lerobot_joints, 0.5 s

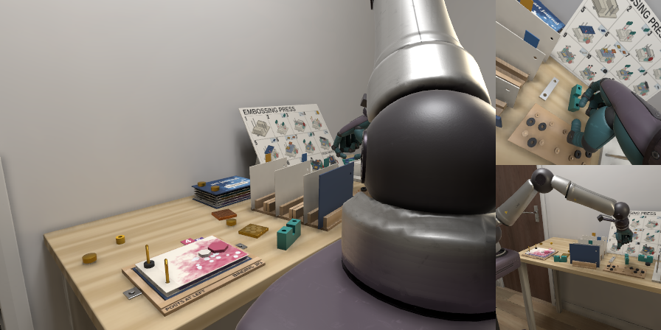R joints 62 52 -6 60 43 59 -86, 417 -533 112, -3 0 -100, 100 0 -3, 12, tips 17 28 106, 18 67 108, 6 43 74, -10 40 66, -21 39 59. Torso joints 627. Base. Camera -23 296 298, 71 -67 -21, -69 -72 -3
{"j1.pos": 62.4, "j2.pos": 52.3, "j3.pos": -5.9, "j4.pos": 60.1, "j5.pos": 43.4, "j6.pos": 59.1, "j7.pos": -85.7, "grip.pos": 13, "thumb_x.pos": 17.4, "thumb_y.pos": 27.6, "thumb_z.pos": 106.1, "index_x.pos": 17.8, "index_y.pos": 66.7, "index_z.pos": 107.6, "middle_x.pos": 6.2, "middle_y.pos": 43.2, "middle_z.pos": 73.7, "ring_x.pos": -9.7, "ring_y.pos": 40.2, "ring_z.pos": 66.1, "little_x.pos": -20.9, "little_y.pos": 39.2, "little_z.pos": 59.2, "t1.pos": 627.1, "forward.pos": 0.0, "left.pos": 0.0, "turn_left.pos": 0.0}

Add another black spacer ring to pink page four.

{"j1.pos": 67.1, "j2.pos": 66.7, "j3.pos": -5.4, "j4.pos": 45.6, "j5.pos": 45.6, "j6.pos": 57.4, "j7.pos": -83.7, "grip.pos": 13, "thumb_x.pos": 17.3, "thumb_y.pos": 27.5, "thumb_z.pos": 106.1, "index_x.pos": 18.0, "index_y.pos": 66.2, "index_z.pos": 107.5, "middle_x.pos": 6.2, "middle_y.pos": 43.4, "middle_z.pos": 73.2, "ring_x.pos": -9.7, "ring_y.pos": 40.4, "ring_z.pos": 65.5, "little_x.pos": -21.4, "little_y.pos": 39.1, "little_z.pos": 58.6, "t1.pos": 627.1, "forward.pos": -0.1, "left.pos": -0.2, "turn_left.pos": 0.0}
